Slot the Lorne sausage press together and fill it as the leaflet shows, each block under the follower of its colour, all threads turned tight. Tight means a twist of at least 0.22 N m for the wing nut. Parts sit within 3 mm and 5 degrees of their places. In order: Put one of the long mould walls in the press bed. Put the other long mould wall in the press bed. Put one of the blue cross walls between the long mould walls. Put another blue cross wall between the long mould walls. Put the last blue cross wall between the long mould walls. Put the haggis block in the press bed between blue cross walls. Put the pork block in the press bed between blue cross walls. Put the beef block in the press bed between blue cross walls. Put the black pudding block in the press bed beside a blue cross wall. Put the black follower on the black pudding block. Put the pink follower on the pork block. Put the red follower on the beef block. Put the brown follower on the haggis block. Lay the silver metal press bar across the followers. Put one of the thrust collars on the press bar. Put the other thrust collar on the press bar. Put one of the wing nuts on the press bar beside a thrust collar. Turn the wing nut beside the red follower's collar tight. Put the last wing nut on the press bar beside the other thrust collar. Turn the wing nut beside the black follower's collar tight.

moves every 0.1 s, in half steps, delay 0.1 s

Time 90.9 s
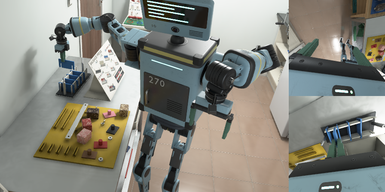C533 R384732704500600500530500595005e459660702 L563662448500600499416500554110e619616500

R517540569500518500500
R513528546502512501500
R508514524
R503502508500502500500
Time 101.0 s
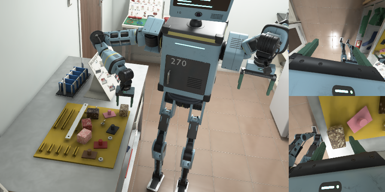C533 R490769633500600500400500509074e444684689 L627662518500600499406500535110e671616581

R500520500
hold
hold
R500498500500500500474
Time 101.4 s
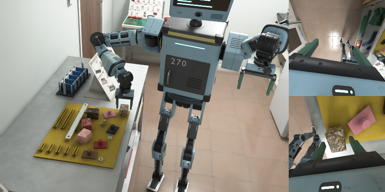C533 R490773633501600499400501509074e445686688 L627661518500600499406500535110e671616581

hold
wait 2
R500500500500500500495
hold
R500496500
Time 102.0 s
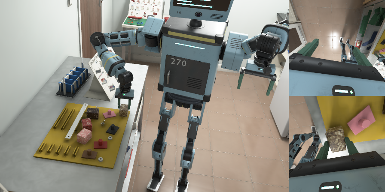C533 R490772633500600500400500509050e445686688 L627661518500600499406500535110e671616581

R496476500500502500500
R484450501500506500500
R461436507500514500500
R437430511500522500500
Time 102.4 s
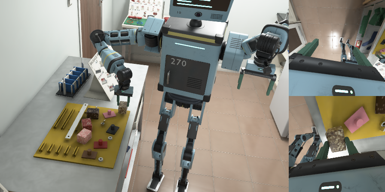C533 R487765633500600499401501513050e444683690 L627661518500600499406500535110e671616581

R421430515500528500500
R419432516500530500500
R419432516500530500500
R417430515502530501500
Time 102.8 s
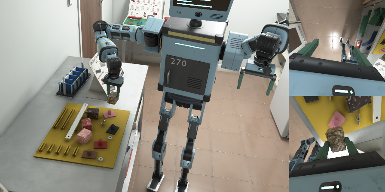C533 R470750636501600499406501533050e446674706 L627661518500600499406500535110e671616581

R417430515502530501500
R418432513500530500500
R418432513499530502500e512496526
R417432515501530503500e509502522
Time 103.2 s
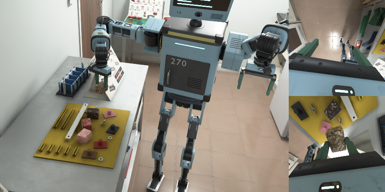C533 R452734639501600499416501554050e450669716 L627661518500600499406500535110e671616581

R419432516502530501500
R419432516500530500500
R417434519499532502500
R416440525502534501500
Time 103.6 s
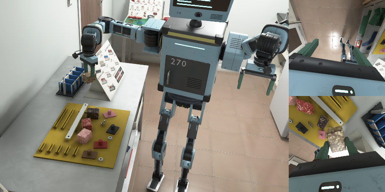C533 R433719643500600499431501572050e451669718 L627661518500600499406500535110e671616581

R420452536502536501500
R424468545499536502500
R430486557501536503500
R436500567502536501500
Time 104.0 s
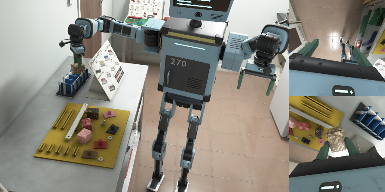C533 R416710652500600499453501588050e452668719 L627661518500600499406500535110e671616581

R445518575502536501500e516502530
R455536583500536500500e520504537
R466550583499532502500
R474562583501528503500
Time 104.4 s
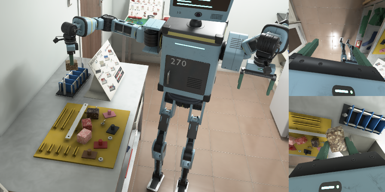C533 R404716669500600499479501598050e455668725 L627661518500600499406500535110e671616581

R480566581502528501500
R483566581500526500500
R483568581500526500500e519506525
R483568581500526500500e516512521
